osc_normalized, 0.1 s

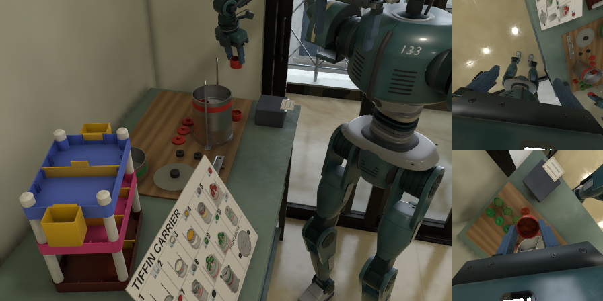R 135 -542 285, -26 -3 -96, -9 100 -1, 45. L 352 16 586, 0 0 -100, 0 -100 0, 110. Base. Camera 1080 488 916, -53 -61 -60, -75 66 -1

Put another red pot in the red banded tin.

[0.103, 0.021, 0.003, 0.002, 0.000, 0.093, 0.28, 0.000, 0.000, 0.000, 0.000, 0.000, 0.000, -1.00, 0.000, 0.000, 0.000]
